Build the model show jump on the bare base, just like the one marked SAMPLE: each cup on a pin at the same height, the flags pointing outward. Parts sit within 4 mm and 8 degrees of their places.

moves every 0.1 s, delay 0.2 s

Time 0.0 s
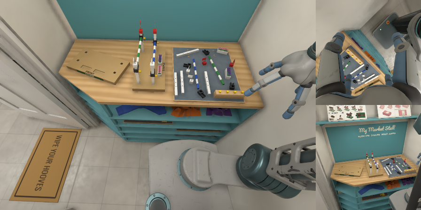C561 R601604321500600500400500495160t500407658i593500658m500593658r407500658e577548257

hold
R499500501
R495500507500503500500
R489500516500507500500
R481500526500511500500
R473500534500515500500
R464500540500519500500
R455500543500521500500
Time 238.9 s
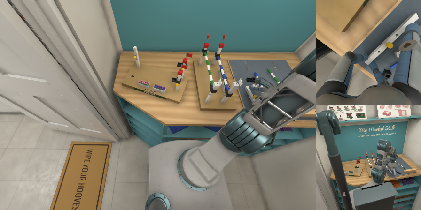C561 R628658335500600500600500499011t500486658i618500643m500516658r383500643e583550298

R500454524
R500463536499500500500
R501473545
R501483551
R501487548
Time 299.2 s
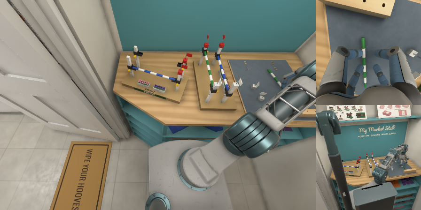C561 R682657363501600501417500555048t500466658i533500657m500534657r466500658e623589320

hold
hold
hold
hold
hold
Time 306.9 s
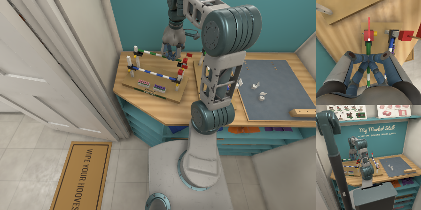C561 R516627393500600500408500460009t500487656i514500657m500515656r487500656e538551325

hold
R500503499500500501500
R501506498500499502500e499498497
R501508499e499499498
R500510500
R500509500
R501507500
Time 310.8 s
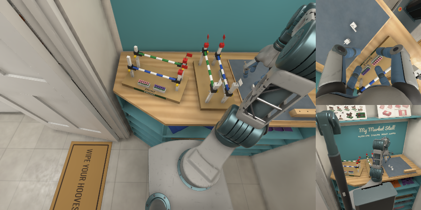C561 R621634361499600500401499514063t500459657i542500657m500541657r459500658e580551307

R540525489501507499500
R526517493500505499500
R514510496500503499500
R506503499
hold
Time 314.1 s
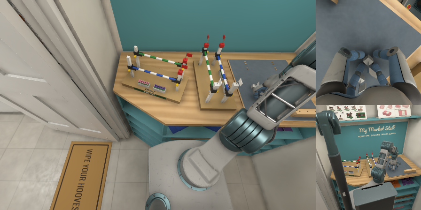C561 R642664355500600500404500527034t500474657i530500657m500527657r473500658e598559314

Rt500505500i496500500m500495500r505500500
Rt500505500i496500500m500495500r505500500
Rt500505500i496500500m500495500r505500500
Rt500505500i501500500m500495500r505500500
Rt500503500m500498500r505500500
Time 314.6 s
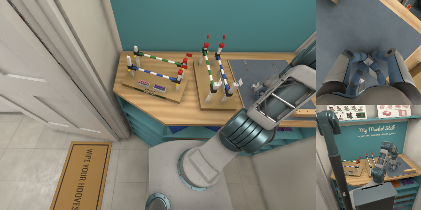C561 R642664355500600500404500527020t500481658i525500657m500520657r480500658e598559314

Rt500500499m500500499r503500500
Rt500504498i495500499m500494498r505500498
Ri493500498m500493497r505500497
Ri494500499m500494498
Rr503500498
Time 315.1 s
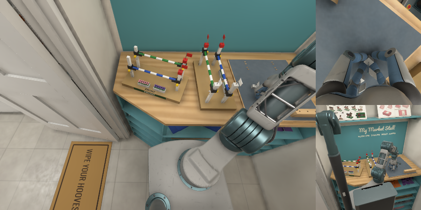C561 R642664355500600500404500527018t500483658i524500657m500519658r482500658e598559314

R500499500
R500498500
R500495500
R500492500
R499485500
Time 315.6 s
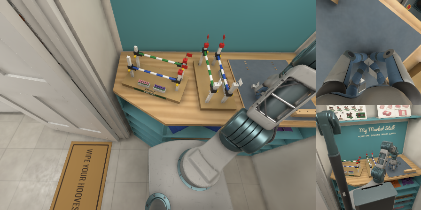C561 R642663355500600500404500527017t500483658i520500656m500519658r482500657e597559314

R497476501500501500500
R488466504500506500500
R474459509500513500500
R460458514500518500500
R451462517499522500500t500504498i498500498m501494497
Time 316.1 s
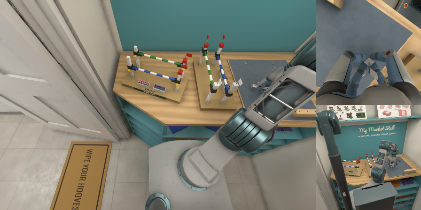C561 R637649356500600501407500536017t500483658i521500656m500519658r483500657e589554310

R446467518499525501500i497500498m501493497
R444470519500526501500m501493497r503500499
R443471519500526501500m501493497
R443470519499525501500m501493497
R444470519499523501500i497500499m502493497
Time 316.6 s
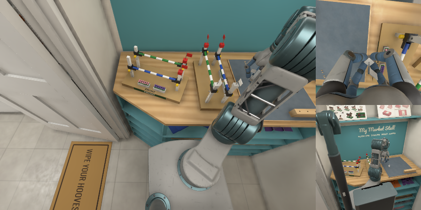C561 R609631366501600501431500573017t500483657i521500656m500519658r484500657e569549307

R444470519500522501500m502493497r502500499
R443471519500513501500m502493497
R442473520500500501500m502493497
R441476521500490501500m502493497
R440480521500485500500i496500498m502493497
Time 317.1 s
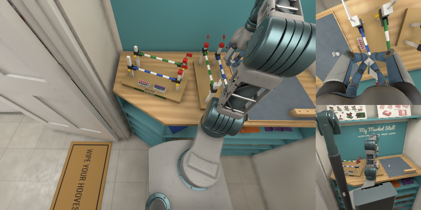C561 R578615376500600501453500588017t500483657i521500656m500519658r484500657e554548308

R439484521499483500500m502493497
R438488521499482500500i497500499m502494497r501500500
R438492522500483501500i497500499m502493497
R437497522500484500500i496500499m502493497
R437501521500484500500m502493497r502500499
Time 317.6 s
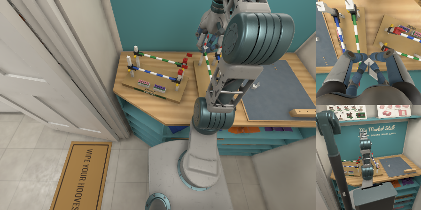C561 R545607387500600500429500570017t500483657i521500656m500519657r483500657e544549316

R437506521501485500500m502493497
R438509521501486500500i496500498m502493497
R438511521501487500500m502493497r501500499
R438512522501488500500m502493497
R438512521501489500500m502493497
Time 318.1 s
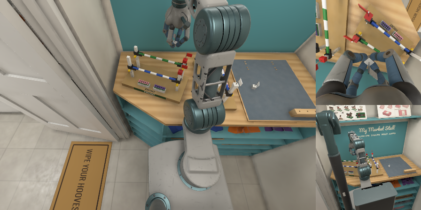C561 R515609398500600500414500551017t500483657i520500656m500519657r483500657e533551327

R438512521501490501500m502493497
R438512522502491501500m502493497
R442512521503494501500m502493497
R449510518503498501500m502493497r501500500
R462507513502501501500m502493497
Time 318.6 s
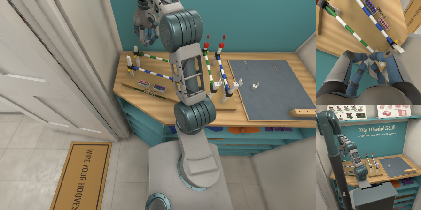C561 R478617410499600501406499533017t500483657i520500656m500519657r483500657e509565345

R477505508501504501500m502493497
R490502505501504501500m502493497
R497500502501502501500i498500499m502495498
Rm502495498
Rm502495498
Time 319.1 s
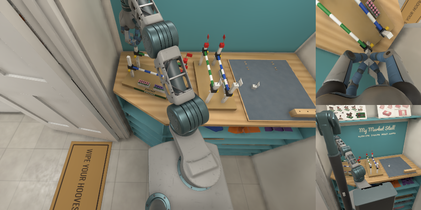C561 R466619414498600503407497536017t500483657i520500656m500519658r483500657e499574350

Rm502494498
Rm502494498
Rm502494497
Rm502494497
Rm502494497
Rm502494498
Rm502494498
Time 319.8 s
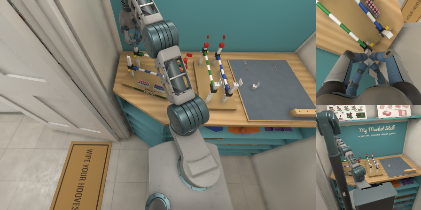C561 R467619414498600503407497536017t500483657i521500656m500519658r483500657e500573350

R501501500m502494498
R502503499498500499500m502494497
R503504498497500498500m502494497
R502505499m502494497
R503505499499500500500m502494498
R503504498499500500500m502494498
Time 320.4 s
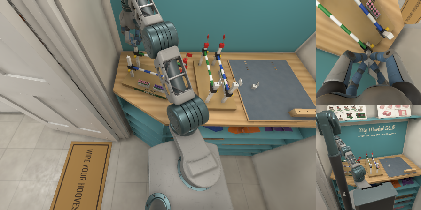C561 R467620413500600501407499536017t500483657i521500656m500519658r483500657e499575351

R501505499m502494498
R500505500t500503499m502494497
R500505500m502494497
R501504500m502494497
R500505500m502494498
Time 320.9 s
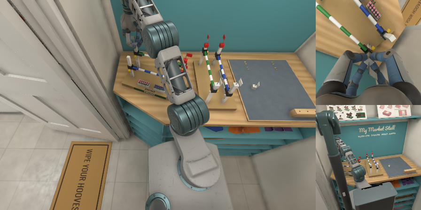C561 R468623413500600500407500536017t500483658i521500656m500519658r483500657e500574350

R500505500m502494498
R500505500m502494498
R500504499m502494497
R500503499m502494497
R500502500m502494497
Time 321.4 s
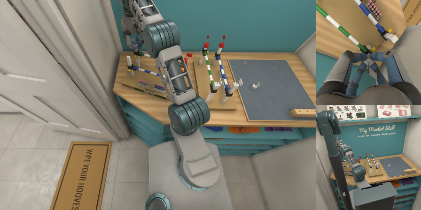C561 R468626413500600500407500536017t500483658i521500656m500519658r483500657e501573350

Rm502495497
Rm502495498
Rm502494498
Rm502494498
Rt500502499i498500499m501497498
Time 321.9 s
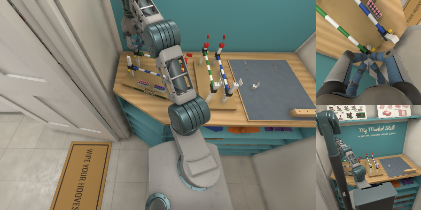C561 R468626413500600500407500536017t500483658i521500656m500519657r483500657e501573350

Rt500501500i499500500m500499500r501500500
Rt500498500i502500500m500502500r498500500
Rt500496500i504500500m500504500r496500500
Rt500490499i509500500m500508499r490500500
Rt500479499i521500501m500519499r480500500
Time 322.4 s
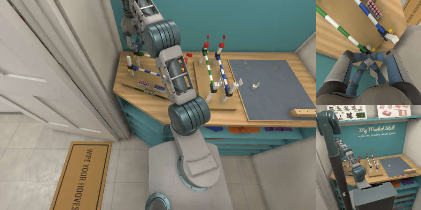C561 R468626413500600500407500536021t500481658i522500656m500521658r482500657e501573350

Rt500481500m500518500r480500500
Ri511500501m500513500
hold
hold
R500497500501500501500
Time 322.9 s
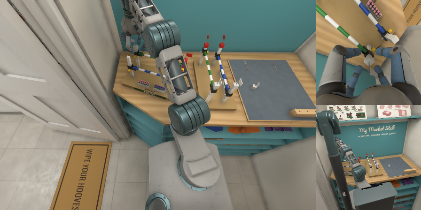C561 R468627413500600500407500536061t500460658i541500657m500540657r460500657e501573350

R500489500503500502500
R501477499505500502500
R501463499506500503500
R502452499507500504500
R505445498508500506500
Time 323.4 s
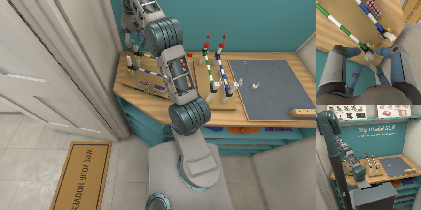C561 R468617413497600506407494536062t500460658i541500657m500540657r459500657e502568346

R515445496507500506500
R530452493504500503500
R541469491500500500500
R550494489495500496500
R552517489491500494500
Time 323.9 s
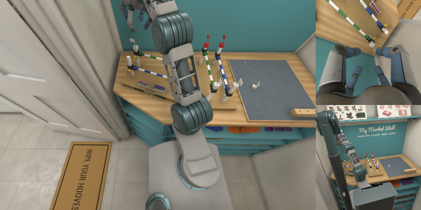C561 R479592411490598516408485535062t500460658i541500657m500540657r459500657e511562342

R549532490490500494500
R541537491491500495500
R533534492494500496500
R523526495497500498500
R514515497
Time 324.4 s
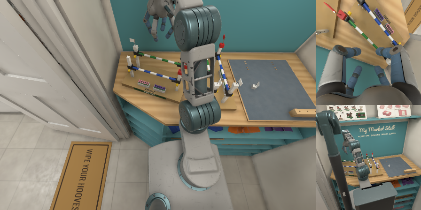C561 R503607405499600501407499536062t500460658i541500657m500540657r459500657e525556337

R506507498
R502503499
hold
hold
hold
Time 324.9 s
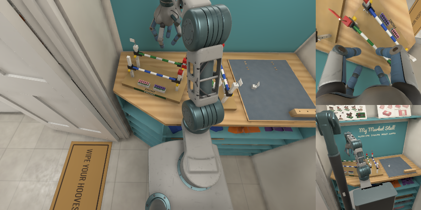C561 R507611404500600501407500536062t500460658i541500657m500540657r459500657e527555335

Rt500498501i502500501m500502501r498500501
Rt500488503i520500504m500512503r480500504
Rt500473504i547500501m500531504r453500501
Rt500456500i564500491m500543501r436500491
Rt500459497i558500484m500542497r442500484
Ri543500479r457500479
Ri520500488r478500486
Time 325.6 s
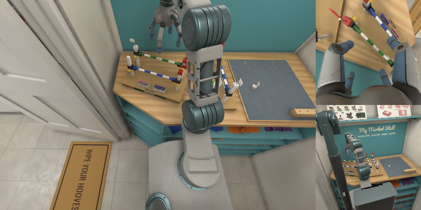C561 R507611404500600501407500536142t500418660i599500655m500579661r401500655e527555335

Ri513500490r487500490
hold
R504499499500501500500t500509500m500491500
R513498497500503500500t500511500i502500498m500488500
R526497495500505500500t500511500m500489500
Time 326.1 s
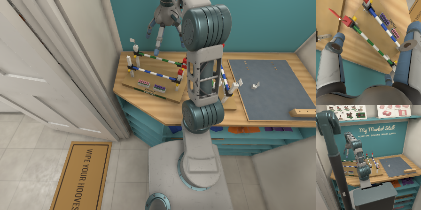C561 R507611404500600501407500537160t500409658i623500639m500591658r377500639e528555335

R542495491500508500500t500510499m500490499
R554493488499511500500t500510499m500489499e522491483
R560492486499513500500t500510500m500489500
R562493485500514500500t500512500m500488500
R564495485500515500500t500512500m500487500
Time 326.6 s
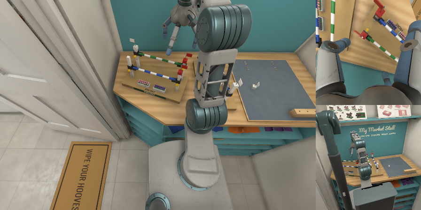C561 R530608399500600500414500552127t500427657i624500638m500573657r376500638e538552328

R565497485500516500500t500511500m500488500
R564501485499516500500t500511500m500488500
R563505485499516500500t500512500m500488500
R563508486500516500500t500512500m500488500
R563511486500516500500t500512500m500488500
